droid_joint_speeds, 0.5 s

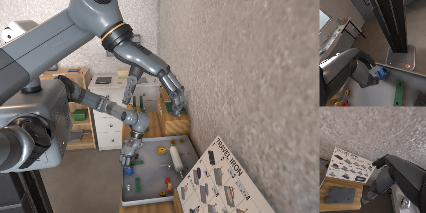R joints 39 122 10 120 111 -96 62, 413 -332 589, 0 0 -100, 91 -42 0, 96, tips 17 -13 122, 29 106 123, 6 107 125, -18 107 121. L joints 32 44 -48 123 83 -90 -64, 369 56 90, 7 8 -99, 72 69 11, 34, tips 16 -22 123, 26 -71 125, 6 -72 125, -15 -72 121. Torso joints 756. Base. Camera 340 -730 775, 20 88 -44, 97 -22 1

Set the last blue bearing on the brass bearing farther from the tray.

[0.01, -0.01, -0.01, 0.00, 0.00, 0.00, 0.00, 0.00, 0.000, 0.000, 0.000, 0.000, 0.000, 0.000, 0.000, 0.000, 0.000, 0.000, 0.000, 0.000, 0.00, -0.01, -0.01, -0.01, 0.00, 0.00, 0.00, 0.65, 0.000, 0.000, 0.000, 0.000, 0.000, 0.000, 0.000, 0.000, 0.000, 0.000, 0.000, 0.000, 0.000, 0.000, 0.000, 0.000]
